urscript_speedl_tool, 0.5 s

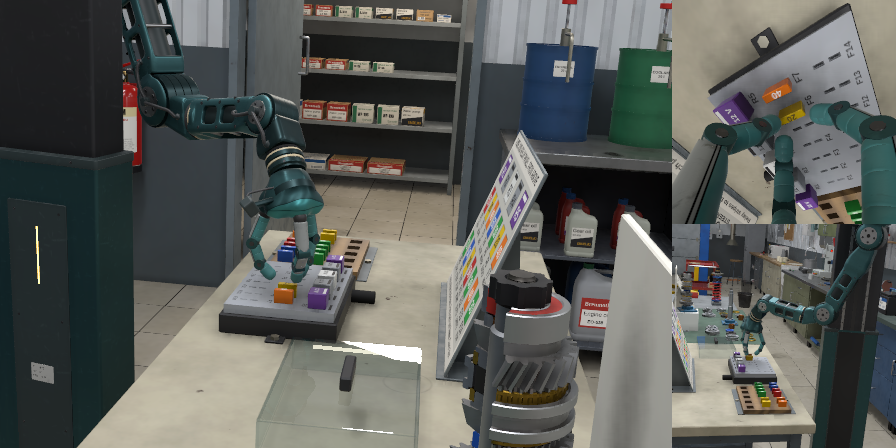R -47 392 1240, 8 100 0, -38 3 92, 26, tips 0 -12 153, 31 18 152, -13 8 152. Base. Camera 480, 1 25 97, 100 -5 0

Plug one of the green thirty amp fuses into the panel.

speedl(in_tool([-0.098, 0.156, -0.031, -0.02, 0.04, 0.00]), a=5)
rq_move(205)
set_thumb([0.000, -0.005, 0.000])
set_index([0.000, 0.000, 0.000])
set_middle([-0.002, 0.001, 0.000])
set_base([0.000, 0.000, 0.000])
